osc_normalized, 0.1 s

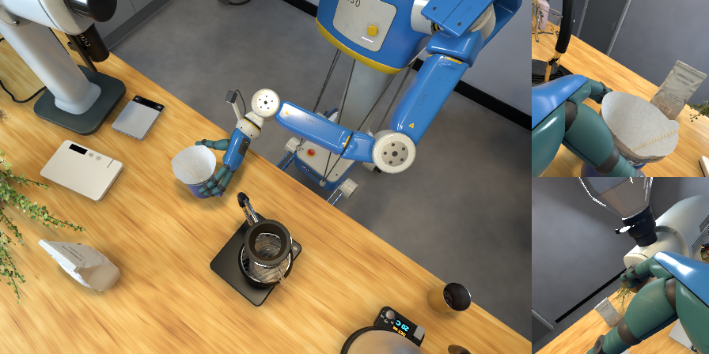R 460 -200 568, 62 69 -37, 73 -68 -5, 96, tips 15 -12 123, 21 106 124, 4 106 125. L 676 -55 112, 73 -55 -41, -60 -80 1, 96, tips 15 19 119, 21 -111 121, 4 -112 122. Base. Camera 838 318 872, -30 -28 -91, -67 74 -1

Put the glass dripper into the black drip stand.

[0.000, 0.000, 0.000, 0.000, 0.000, 0.000, -1.00, 0.000, 0.000, 0.000, 0.000, 0.000, 0.000, 0.000, 0.000, 0.000, 0.000, 0.000, 0.000, 0.000, 0.000, 0.000, -1.00, 0.000, -0.008, 0.002, 0.000, 0.016, 0.005, 0.000, 0.021, 0.005, 0.000, 0.000, 0.000]
